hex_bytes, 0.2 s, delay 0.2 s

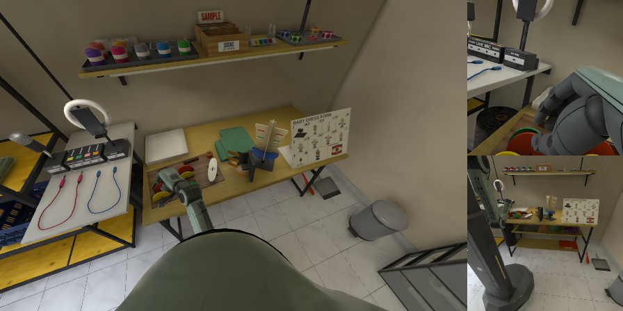R -362 689 402, -57 81 13, -40 -42 82, 14, tips 20 39 149, 31 72 150, 8 73 149, -13 49 80. Base. Head -10 49. Camera 1629, 0 76 65, 100 0 0

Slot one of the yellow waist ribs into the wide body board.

8067FA8207F780E803E05800800800800800800800800800800800800800800800800800
